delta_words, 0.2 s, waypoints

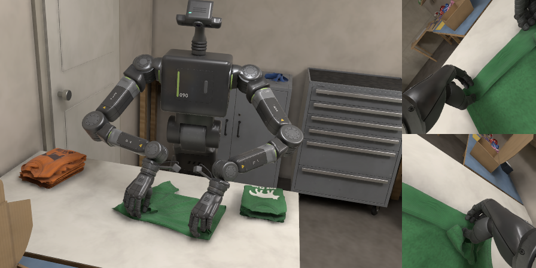R -160 812 1242, 0 100 0, -50 0 -87, 20, tips 15 30 124, 21 65 125, 4 65 125, -12 65 122, -28 68 110. L 49 812 1153, -1 100 0, 59 0 81, 20, tips 16 -29 123, 24 -64 125, 6 -65 125, -10 -40 66, -22 -39 60. Base. Camera 1590, 3 37 93, 100 -7 0

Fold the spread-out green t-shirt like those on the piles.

R right 2 down 1 away 3 tipaway 0 open 45t501471499i499526499m500523499r500517500l500515500 L right 3 down 1 away 3 tipaway 0 open 45t500526499i499473499m499473499r500501500l501500500 B499500500
